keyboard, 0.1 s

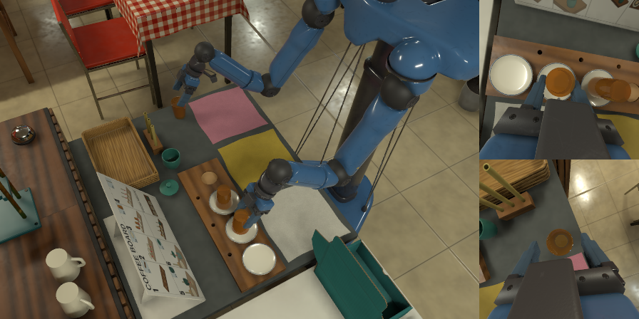R -206 1216 1206, -48 87 -14, -28 0 96, 83. L 48 1225 668, -44 87 -23, -47 0 88, 51. Base. Camera 2130, 2 81 59, 100 -3 0

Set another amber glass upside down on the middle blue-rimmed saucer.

L> d1 f3 x5
